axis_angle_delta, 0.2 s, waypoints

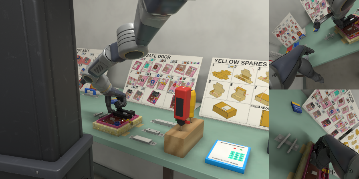R 557 98 34, -4 -14 -99, 91 -41 2, 5, tips 17 32 106, 18 62 108, 6 43 74, -10 40 66, -21 39 59. L 429 346 130, 0 0 -100, -98 17 0, 96, tips 15 12 123, 21 -102 125, 4 -107 125, -12 -107 122, -29 -105 102. Base. Camera -414 -250 428, 93 25 -27, 26 -97 -1

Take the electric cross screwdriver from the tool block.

right position: 0.0 0.0 0.6; gripper: 0.5; thumb: 0.1 0.0 0.0; index: 0.0 0.0 0.0; middle: 0.0 0.0 0.0; ring: 0.0 0.0 0.0; little: 0.0 0.0 -0.1
left position: 0.0 -0.1 0.1; gripper: 7.7; thumb: 0.0 -1.7 0.1; index: 0.0 1.0 0.0; middle: 0.0 1.2 0.0; ring: 0.0 1.2 0.0; little: 0.1 0.9 0.5
base: 0.0 0.0 0.0
